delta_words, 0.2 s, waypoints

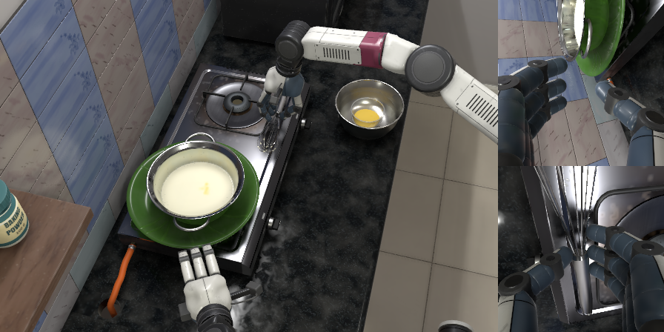R 21 1200 1105, -17 98 -2, -94 -16 29, 13, tips 0 -17 144, 23 14 147, 0 14 147, -23 14 147. L -142 1072 599, -25 37 89, 11 93 -36, 30, tips 0 25 145, 23 -23 147, 0 -23 146, -23 -22 146. Camera 1309, -3 79 61, 100 4 0

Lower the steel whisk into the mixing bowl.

R left 1 up 41 near 3 tipaway 0 close 13t500514494i500491497m500492497r500491496 L right 0 ccw 1 open 1t500500500i500500500m500500500r500500500
